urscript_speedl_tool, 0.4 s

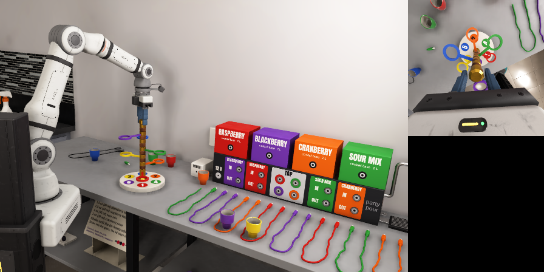R -259 358 1546, -1 100 0, 56 1 -83, 41. Base. Camera 1518, 1 26 97, 100 -5 0

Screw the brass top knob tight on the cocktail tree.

speedl(in_tool([-0.001, 0.001, -0.002, -0.01, 0.00, 0.00]), a=5)
rq_move(200)
set_base([0.000, 0.000, 0.000])
